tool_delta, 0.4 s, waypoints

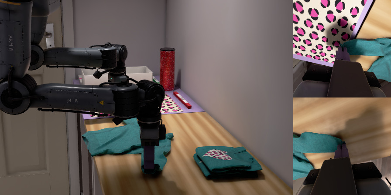R 10 549 1193, 1 100 0, 7 0 -100, 3. L -116 547 1769, 0 100 0, 36 0 -93, 3. Base. Camera 595, 0 28 96, 100 -1 0

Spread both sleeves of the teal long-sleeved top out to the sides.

R475499502500500520497 L475500503500500480497 B500500500
